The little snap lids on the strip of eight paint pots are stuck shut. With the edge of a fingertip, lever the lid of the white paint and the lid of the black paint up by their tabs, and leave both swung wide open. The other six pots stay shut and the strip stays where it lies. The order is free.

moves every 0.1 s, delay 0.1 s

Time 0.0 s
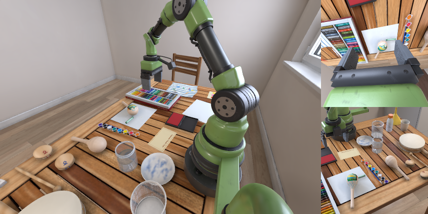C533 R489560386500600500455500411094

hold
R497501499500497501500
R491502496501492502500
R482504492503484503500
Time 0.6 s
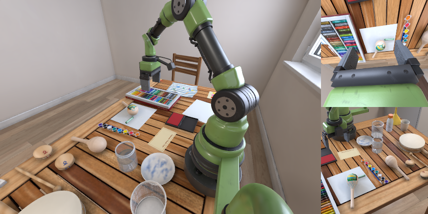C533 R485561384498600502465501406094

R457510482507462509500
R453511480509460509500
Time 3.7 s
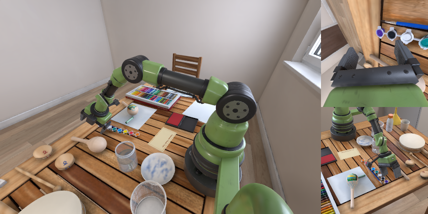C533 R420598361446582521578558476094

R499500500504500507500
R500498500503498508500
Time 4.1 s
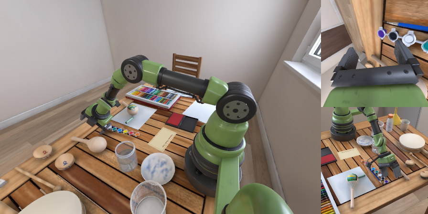C533 R420598361439576524573565479094

R503497497499493510500
R503497497499495510500
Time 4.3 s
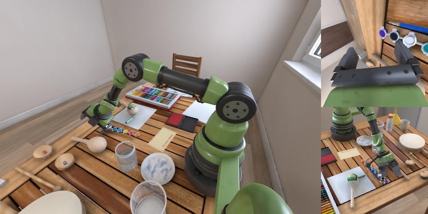C533 R420597361434572521570569482094

R503496498500497511500
R504496499501499511500
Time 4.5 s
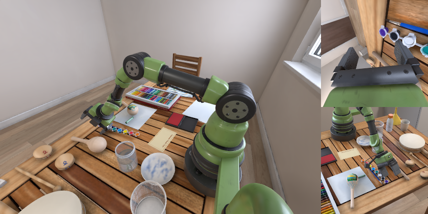C533 R421597360429568519566573483094

R504496500502500511500
R504496500502500511500
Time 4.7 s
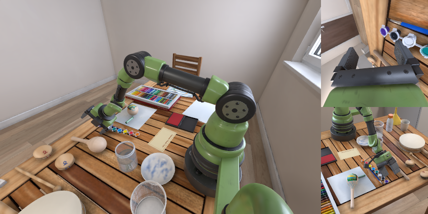C533 R421596360425563519561578484094

R504496500503501511500
R504497499503501510500
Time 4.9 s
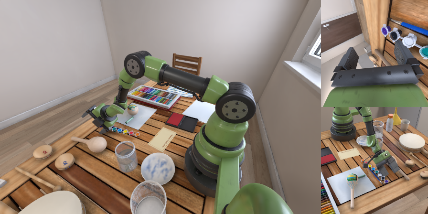C533 R422595360421558520556582485094

R504497499503500509500
R503498500502500507500
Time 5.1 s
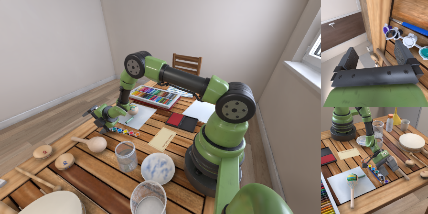C533 R422594360418553522551585487093

R502497501501500505500
R500494502500500501500
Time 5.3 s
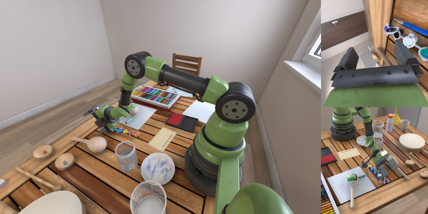C533 R423594360416549522548587488094

R498490505499500498500
R497487509499500496500
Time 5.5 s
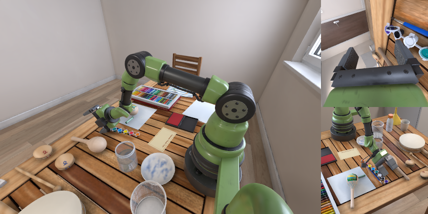C533 R423592360416550522548587487094

R498487513499501495500
R499488515499501495500
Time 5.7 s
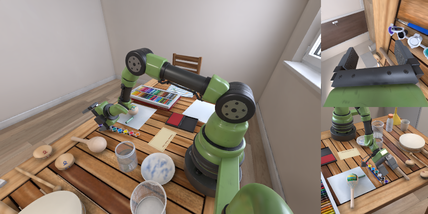C533 R422590362418552521551585487094

R501491516499502495500
R501495515
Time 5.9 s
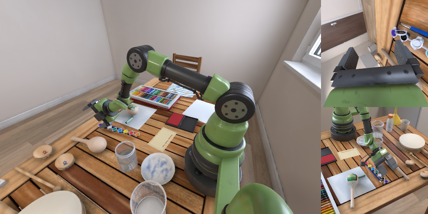C533 R422588365419555522553584486094

R502498513499501497500
R502501511
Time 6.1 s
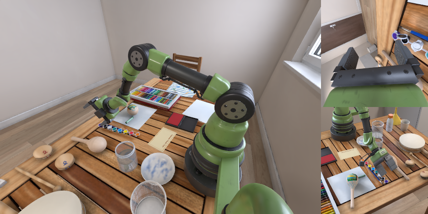C533 R422588367420556522554583485094

R503503509
R502504508
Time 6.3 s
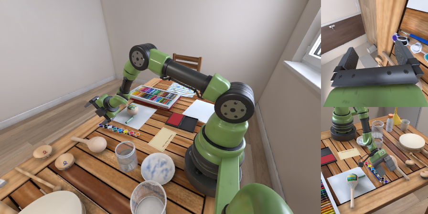C533 R423588369421557522555582485094

R502505506
R501504504
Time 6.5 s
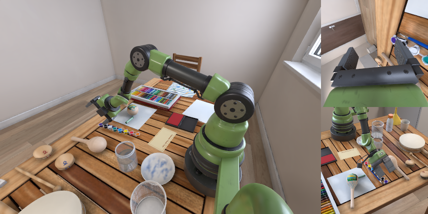C533 R423589370421557522555582485094

R501504502
hold
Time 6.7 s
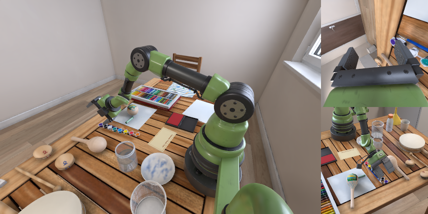C533 R423590370421557522555582485094

R500501501
hold
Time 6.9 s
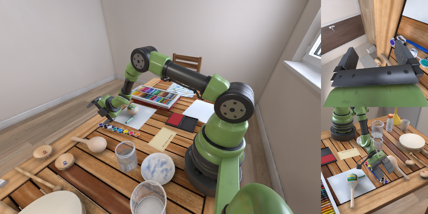C533 R423590371421557522555582485094

hold
hold
R501496497500501497500
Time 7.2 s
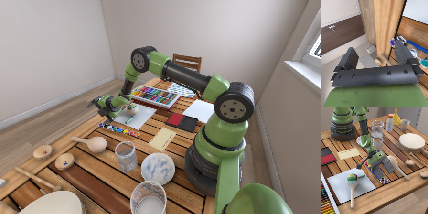C533 R423590371421557522555582485094

R502494493499503494500
R504494487498504491500
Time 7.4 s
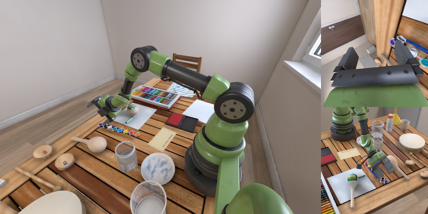C533 R424589370423559523557581484094

R506498483497504488500
R508503479496503486500
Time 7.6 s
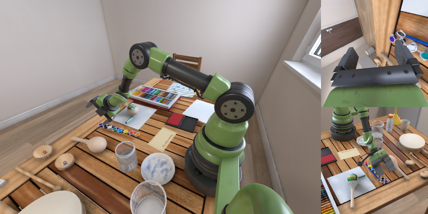C533 R425588367427564524561577481094

R509507476496502485500
R509509477495502486500
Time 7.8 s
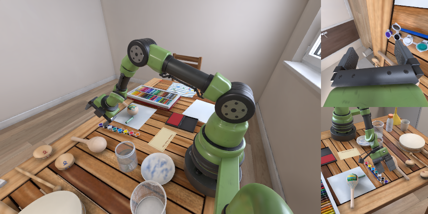C533 R426589364433571523568570478094

R508510480496503487500
R506511483496502488500
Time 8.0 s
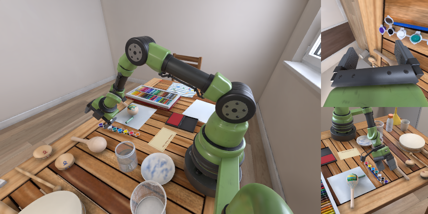C533 R427591360439577522573564476094

R505512486497502490500
R503509491497501493500
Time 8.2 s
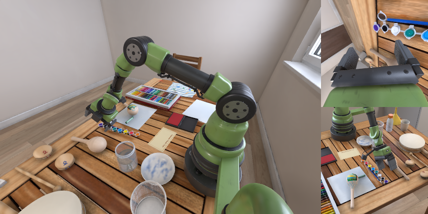C533 R428593357445581521576559473094

hold
R501502498
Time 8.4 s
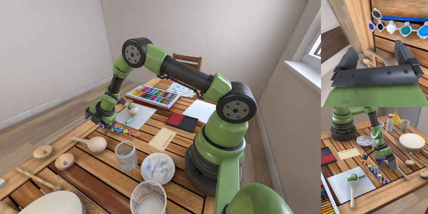C533 R429594357447582521578557472094

hold
hold
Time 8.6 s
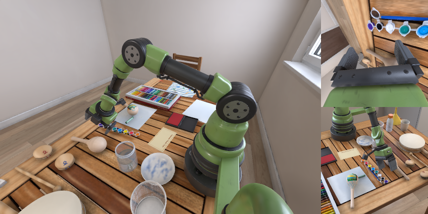C533 R429594356448583520578556472094

hold
R499503502500500500500
R498505504500501500500
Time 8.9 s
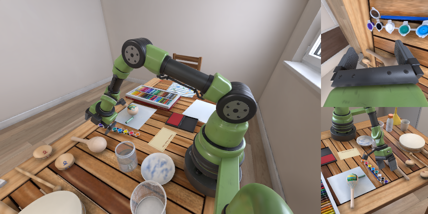C533 R429594356447583520578556472094

R497508506
R496508505
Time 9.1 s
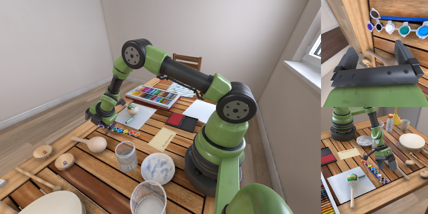C533 R428595357448583521578556472094

R496508504501500500500
R495507504
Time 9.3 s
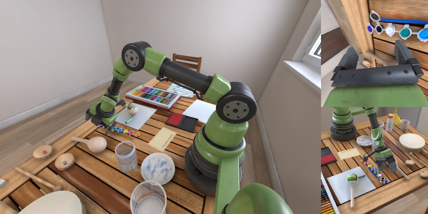C533 R428597358448583521578556471094

R496506503501499502500
R497504502501499505500
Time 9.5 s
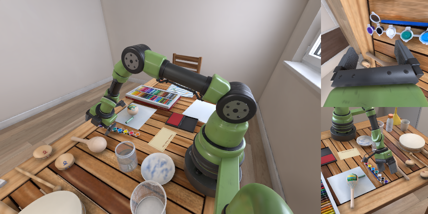C533 R427598358448582521578557472094

R499501501502498509500
R500499500502497511500
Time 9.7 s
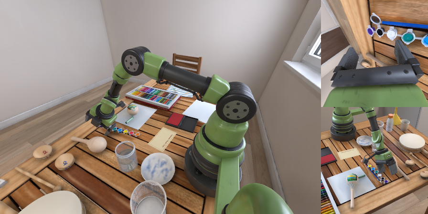C533 R426598359445581521576559473094

R501497500502497511500
R502496500503498511500
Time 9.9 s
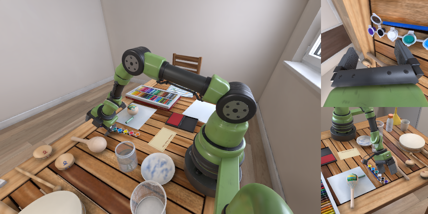C533 R427598359439577522572564475094

R503496499503499511500
R503496499504500511500
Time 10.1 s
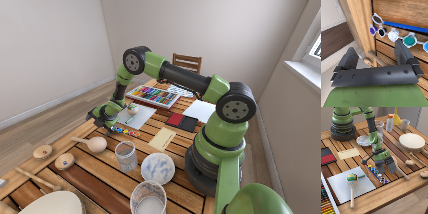C533 R427597359434572522568569477094

R503497499504500511500
R504497499504501511500
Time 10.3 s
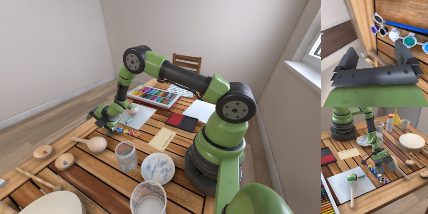C533 R427597358430567523564574479094

R504497499503500511500
R504496499503500510500
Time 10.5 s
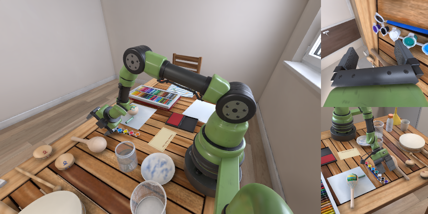C533 R428596358426562525559579480093

R504497499503500510500
R504497499503500509500
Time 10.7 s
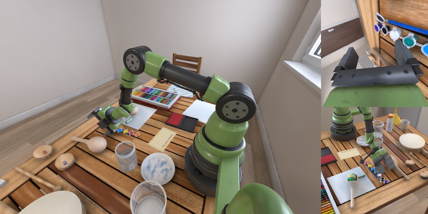C533 R428595358422557526554582482094

R503498499503500508500
R502497500
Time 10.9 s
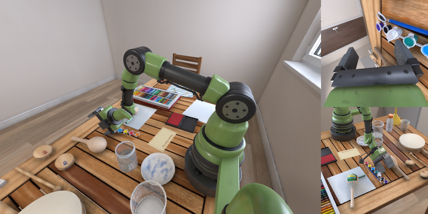C533 R429594358419552527549585484094

R500494501500500502500
R498491504499500499500
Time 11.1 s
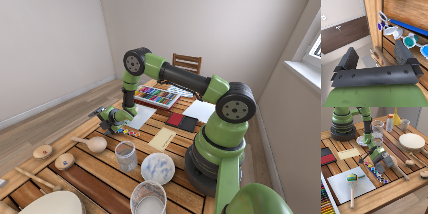C533 R429594358418550528547587485094

R498487508499500497500
R498487512499500496500
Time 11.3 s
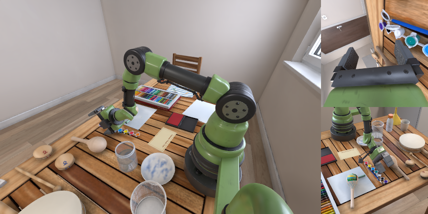C533 R429592359418550527548586484094

R499488515498501495500
R500491516498501495500
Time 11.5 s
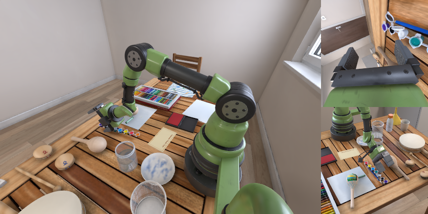C533 R429590361419552527550585484094

R502494515499501496500
R503498513499500497500
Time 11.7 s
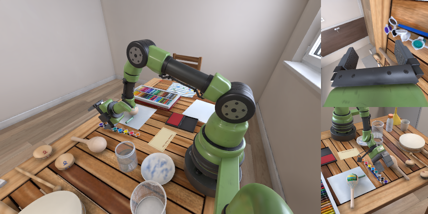C533 R429588363421555527552583482094

R503501511
R502503509
